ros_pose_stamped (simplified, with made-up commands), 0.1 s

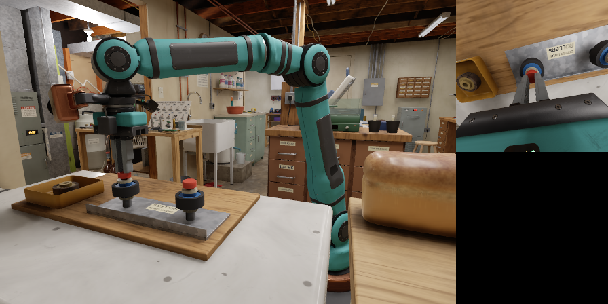R 451 -605 63, 0 0 -100, 36 93 0, 13. Camera 1001 -348 206, -98 -4 -19, -4 100 -1
pose: {position: {x: 0.4506, y: -0.6050, z: 0.0630}, orientation: {x: 0.185, y: 0.983, z: 0.000, w: 0.000}}
gripper: {position: 0.0129}

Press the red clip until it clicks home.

pose: {position: {x: 0.4518, y: -0.6055, z: 0.0639}, orientation: {x: 0.185, y: 0.983, z: 0.002, w: 0.000}}
